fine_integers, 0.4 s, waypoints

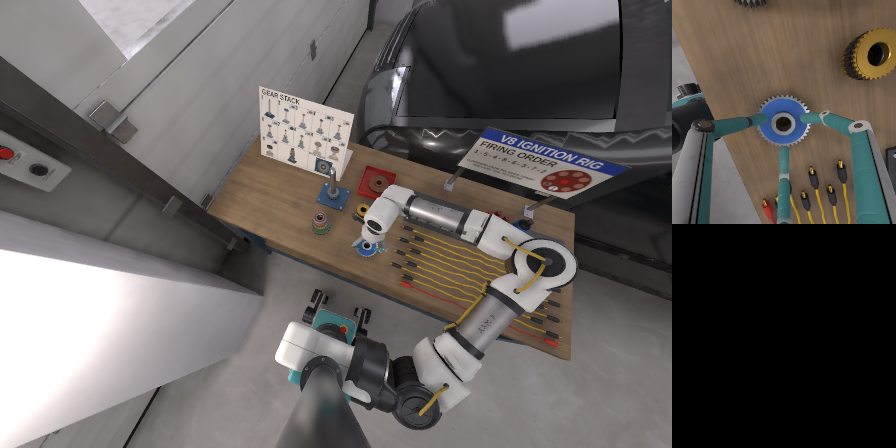R 449 -14 45, 0 0 -100, 69 -73 0, 56, tips 0 -34 199, 30 17 199, -30 18 199. Camera 169 15 924, 34 13 -93, 35 -94 0
44943,-1397,4535,29160,11634,56,5595,0,-3410,19929,2980,1733,19944,-2972,1761,19922

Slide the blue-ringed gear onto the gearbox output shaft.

44868,-1236,2419,29164,11636,55,3986,0,-2393,19929,2114,1224,19944,-2105,1252,19922
